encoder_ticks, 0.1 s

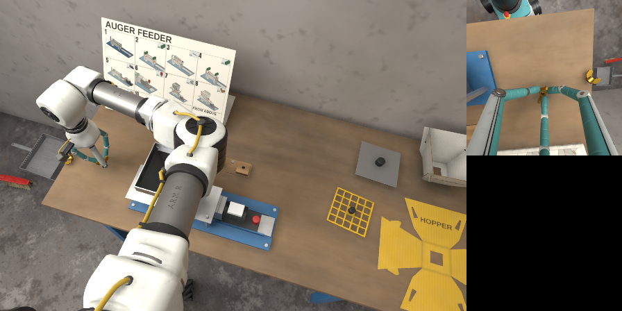R joints 67 20 -86 77 -110 82 -156, 524 17 43, 0 0 -100, 82 57 0, 14, tips 0 -17 199, 10 5 199, -10 6 199. Torso joints 450. Base. Camera 72 -327 933, 46 -6 -89, -5 -100 4
2816,2270,1071,2926,792,2975,268,14,0,-17,199,10,5,199,-10,6,199,450,0,0,2048

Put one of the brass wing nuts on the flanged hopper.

2828,2353,1125,3061,802,3051,572,0,0,-10,197,1,0,195,-1,0,195,450,0,0,2048
